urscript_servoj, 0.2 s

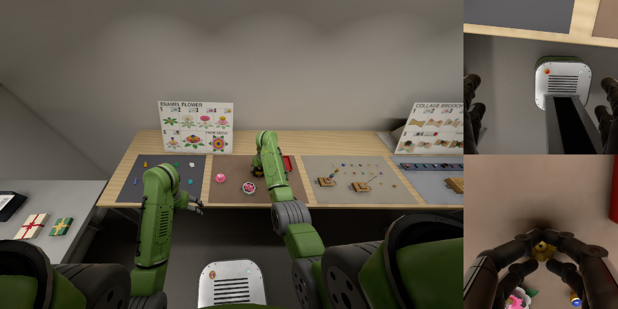R joints -2 2 53 46 135 127 -124, 552 -181 25, 0 0 -100, -16 -99 0, 0, tips 19 -4 147, 18 9 148, -18 13 146, -18 -11 148. L joints -3 -56 84 87 116 153 -151, 344 182 103, 0 0 -100, 0 -100 0, 126, tips 18 74 147, 18 -74 147, -18 -74 147, -18 74 147. Torso joints 763. Base. Camera 109 -5 742, 63 -4 -78, -6 -100 0
servoj([-0.0354, 0.0333, 0.9275, 0.8093, 2.3574, 2.2099, -2.1604]) # right
rq_move(255) # right
set_thumb([0.019, -0.004, 0.147]) # right
set_index([0.018, 0.009, 0.148]) # right
set_middle([-0.018, 0.013, 0.146]) # right
set_ring([-0.018, -0.011, 0.148]) # right
servoj([-0.0599, -0.9790, 1.4590, 1.5204, 2.0234, 2.6652, -2.6290]) # left
rq_move(0) # left
set_thumb([0.018, 0.074, 0.147]) # left
set_index([0.018, -0.074, 0.147]) # left
set_middle([-0.018, -0.074, 0.147]) # left
set_ring([-0.018, 0.074, 0.147]) # left
set_torso([0.763])
set_base([0.000, 0.000, 0.0000])

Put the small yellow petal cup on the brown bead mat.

servoj([-0.0362, 0.0290, 0.9287, 0.8126, 2.3581, 2.2086, -2.1594]) # right
set_thumb([0.018, 0.000, 0.144]) # right
set_index([0.018, -0.001, 0.143]) # right
set_middle([-0.018, 0.007, 0.144]) # right
set_ring([-0.018, -0.002, 0.143]) # right
set_base([0.000, 0.000, -0.0001])
